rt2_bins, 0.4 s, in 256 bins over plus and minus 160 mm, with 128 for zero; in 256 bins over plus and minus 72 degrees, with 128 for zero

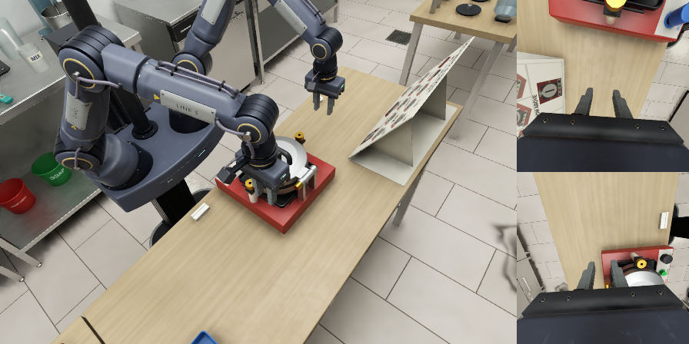R 535 -17 1083, 0 -5 -100, -100 3 0, 29. L 423 396 981, 0 0 -100, -100 -6 0, 36. Base. Camera 848 -299 1692, -47 41 -78, 76 64 -12

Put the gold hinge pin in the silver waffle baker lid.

1 128 128 128 128 128 128 189 128 128 128 128 128 128 171 128 128 128
